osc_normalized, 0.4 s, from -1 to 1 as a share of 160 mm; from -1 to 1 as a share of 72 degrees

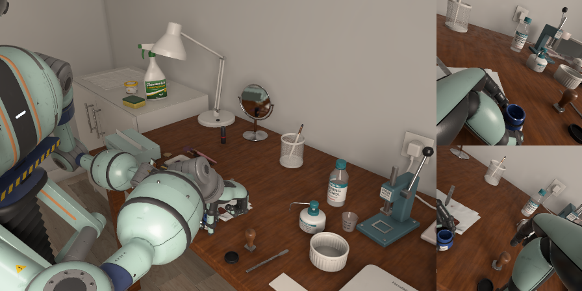R 512 55 872, 0 9 -100, 68 73 7, 56, tips 16 -2 125, 15 95 126, 6 44 75, -10 40 66. L 451 178 765, 53 -62 -58, -76 -65 1, 20, tips 16 -22 124, 15 -69 125, 6 -45 63, -10 -43 56. Camera 565 -620 1412, -9 88 -46, 100 9 -3

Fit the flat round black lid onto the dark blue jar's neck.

[-0.007, -0.015, -0.086, 0.196, 0.017, -0.258, 0.28, -0.001, 0.077, 0.000, -0.001, -0.074, -0.001, 0.000, 0.000, 0.000, 0.000, 0.000, 0.000, 0.000, 0.000, 0.000, 0.000, 0.000, 0.000, 0.90, -0.013, -0.001, -0.002, 0.000, 0.000, 0.000, 0.000, 0.000, 0.000, 0.000, 0.000, 0.000]
